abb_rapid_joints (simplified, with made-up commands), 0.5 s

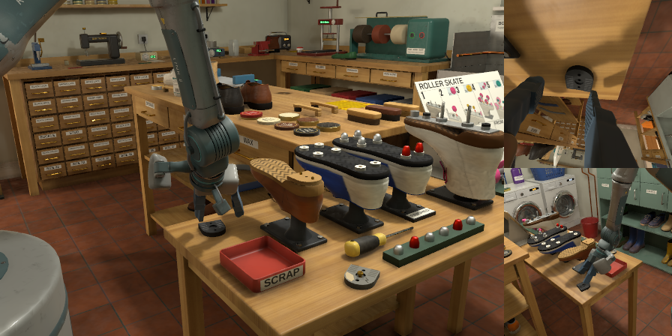R joints 12 44 122 100 32 -153, 562 24 51, 39 45 -80, -72 70 5, 68. Torso joints 176. Camera -144 -575 447, 79 53 -31, 55 -84 -3
MoveAbsJ [11.5,44.3,121.7,100.1,32.1,-152.5], v10, fine, tool0;
g_MoveTo 68.5;
Set_torso [176.2];

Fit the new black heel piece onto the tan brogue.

MoveAbsJ [9.7,48.0,117.3,95.2,34.8,-152.9], v80, fine, tool0;
